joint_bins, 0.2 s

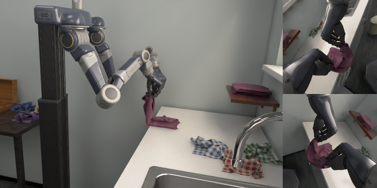R joints 20 41 -61 105 30 -92 30, 439 0 1085, -16 3 -99, 89 44 -13, 0, tips 15 39 125, 21 54 126, 3 55 126, -13 47 122, -27 49 109. L joints 10 28 -17 102 31 -105 -23, 454 102 1085, -16 2 -99, -68 72 13, 0, tips 16 -44 124, 22 -54 127, 3 -52 125, -13 -47 122, -28 -49 109. Torso joints 756. Base. Camera 460 -1343 1442, -5 97 -25, 100 7 5

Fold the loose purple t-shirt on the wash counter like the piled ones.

127 132 134 109 138 136 118 0 128 128 128 128 128 128 128 128 128 128 128 128 128 128 128 123 139 127 104 129 133 128 0 128 128 128 128 128 128 128 128 128 128 128 128 128 128 128 128 128 128 128
